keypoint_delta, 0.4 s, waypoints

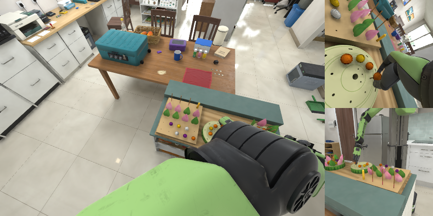R 442 803 346, 29 95 11, -37 0 93, 14, tips 15 26 124, 16 66 126, 7 45 63, -10 43 57. Base. Head -28 58. Camera 896, 0 85 53, 100 0 0

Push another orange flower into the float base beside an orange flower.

R499508503496500511508500485t501509498i501491498m500500500r500499500 B500500499
